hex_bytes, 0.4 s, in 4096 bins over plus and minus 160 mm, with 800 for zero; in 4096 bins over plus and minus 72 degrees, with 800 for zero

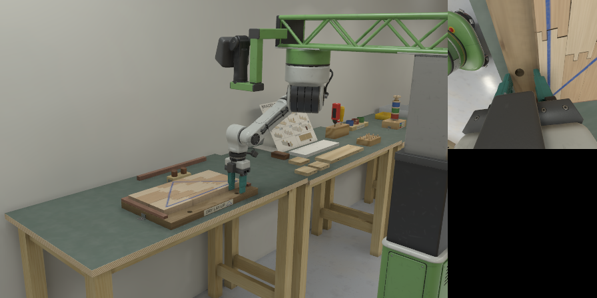R 57 629 1717, 0 100 -1, -74 0 67, 47. Base. Camera 677, 0 26 97, 100 -1 0

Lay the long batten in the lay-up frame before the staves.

7F5825642800800800809800800800
